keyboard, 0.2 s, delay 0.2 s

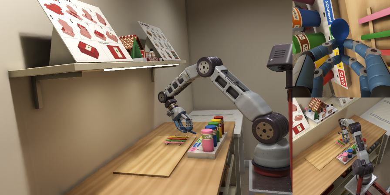R 215 378 1530, 43 76 -49, -61 64 46, 7, tips 18 -12 146, 18 11 146, -18 5 146, -18 -6 145. Base. Camera 467, -1 11 99, 100 9 0

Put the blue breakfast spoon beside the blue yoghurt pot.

> d6 r4 s22 k9 q11 j4 x7
